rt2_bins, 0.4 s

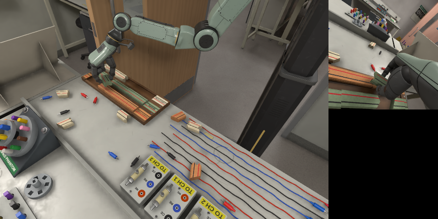R 611 332 76, 0 0 -100, 52 86 1, 17, tips 20 31 148, 20 80 149, 8 54 76, -13 52 68. Base. Camera 35 852 637, 31 -62 -72, -88 -48 3

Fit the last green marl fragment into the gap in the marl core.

0 148 91 123 127 128 181 252 128 128 128 128 128 128 128 128 128 128 128 128 128 128 128
